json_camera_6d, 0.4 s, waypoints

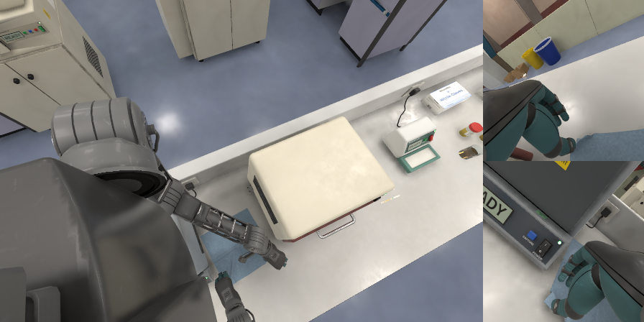R -68 515 841, 0 37 93, -54 -78 31, 30, tips 15 24 124, 21 69 125, 4 69 125, -13 69 122. L 129 418 872, 3 38 92, -81 -53 25, 29, tips 15 -25 124, 21 -69 125, 4 -69 126, -12 -69 122. Base. Camera 1025, 0 -36 -93
{"right": {"position": [-0.068, 0.515, 0.841], "rotation": [-0.843, 0.501, -0.195, -0.537, -0.785, 0.309], "gripper": 0.030, "thumb": [0.015, 0.024, 0.124], "index": [0.021, 0.069, 0.125], "middle": [0.004, 0.069, 0.125], "ring": [-0.013, 0.069, 0.122]}, "left": {"position": [0.129, 0.418, 0.872], "rotation": [-0.579, 0.759, -0.297, -0.815, -0.526, 0.245], "gripper": 0.029, "thumb": [0.015, -0.025, 0.124], "index": [0.021, -0.069, 0.125], "middle": [0.004, -0.069, 0.126], "ring": [-0.012, -0.069, 0.122]}, "base": [0.000, 0.000, 0.000]}

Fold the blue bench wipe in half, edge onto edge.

{"right": {"position": [-0.056, 0.526, 0.878], "rotation": [-0.859, 0.477, -0.184, -0.512, -0.800, 0.314], "gripper": 0.029, "thumb": [0.015, 0.024, 0.124], "index": [0.021, 0.070, 0.125], "middle": [0.004, 0.069, 0.125], "ring": [-0.013, 0.069, 0.122]}, "left": {"position": [0.124, 0.425, 0.915], "rotation": [-0.586, 0.754, -0.297, -0.810, -0.544, 0.219], "gripper": 0.029, "thumb": [0.015, -0.025, 0.124], "index": [0.021, -0.069, 0.125], "middle": [0.004, -0.069, 0.125], "ring": [-0.013, -0.069, 0.122]}, "base": [0.000, 0.000, 0.000]}
